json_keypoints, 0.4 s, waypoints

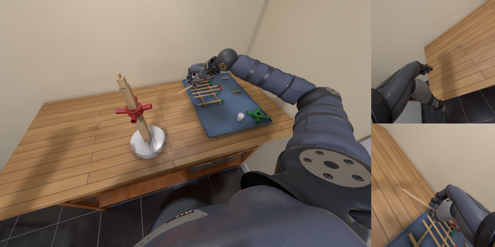R 602 -293 136, 23 6 -97, 91 33 24, 5, tips 14 37 125, 20 57 125, 4 57 124, -10 40 66, -21 39 60. L 380 419 234, 0 0 -100, -100 0 0, 96, tips 15 12 123, 21 -106 124, 4 -106 125, -13 -107 122, -28 -104 102. Base. Camera 119 -32 506, 56 -26 -78, -42 -91 0
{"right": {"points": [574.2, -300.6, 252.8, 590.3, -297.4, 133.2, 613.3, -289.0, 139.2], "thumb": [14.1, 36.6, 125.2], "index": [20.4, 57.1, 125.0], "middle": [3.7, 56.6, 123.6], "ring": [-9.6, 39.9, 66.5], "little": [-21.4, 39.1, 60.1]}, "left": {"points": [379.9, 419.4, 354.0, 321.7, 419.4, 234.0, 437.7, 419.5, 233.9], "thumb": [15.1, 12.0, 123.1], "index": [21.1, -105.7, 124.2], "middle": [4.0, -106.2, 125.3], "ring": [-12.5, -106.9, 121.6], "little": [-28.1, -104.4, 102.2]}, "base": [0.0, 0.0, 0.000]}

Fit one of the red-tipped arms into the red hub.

{"right": {"points": [579.4, -198.7, 303.3, 603.8, -184.1, 186.3, 617.1, -170.5, 192.5], "thumb": [14.6, 47.4, 122.1], "index": [20.2, 52.4, 123.3], "middle": [3.7, 51.0, 121.4], "ring": [-9.7, 39.5, 66.0], "little": [-21.3, 39.1, 60.1]}, "left": {"points": [380.0, 419.5, 354.2, 321.9, 419.5, 234.2, 437.9, 419.5, 234.2]}, "base": [-0.1, 0.0, 0.000]}
